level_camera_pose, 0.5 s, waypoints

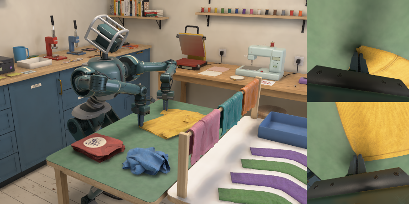R -71 738 1707, 0 100 0, 72 -1 -69, 2. L 84 740 1973, 1 100 -1, 98 -1 -22, 4. Base. Camera 1534, 0 33 94, 100 0 0
R482685677500600500572499431002 L521685743501600499598499478004 B500500500

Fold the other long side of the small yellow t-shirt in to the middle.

R480683677500600500577500436000 L514684746500600499599500486000
